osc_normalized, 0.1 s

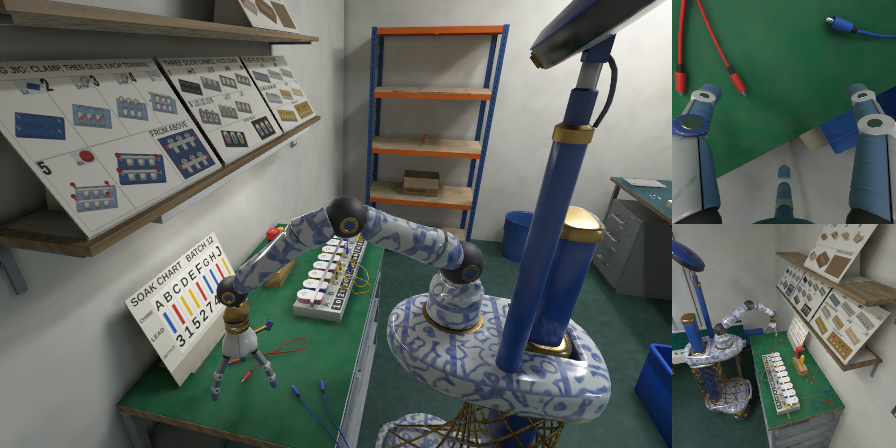R 571 262 75, -8 14 -99, -49 86 16, 142, tips 0 -82 146, 71 41 147, -71 41 146. Base. Camera 169 837 837, 23 -87 -43, -97 -26 0

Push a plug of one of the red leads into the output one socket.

[0.006, -0.021, 0.006, 0.011, 0.010, -0.063, -1.00, 0.000, 0.010, 0.000, -0.011, -0.002, -0.003, 0.006, -0.007, 0.000, 0.000, 0.000, 0.000]
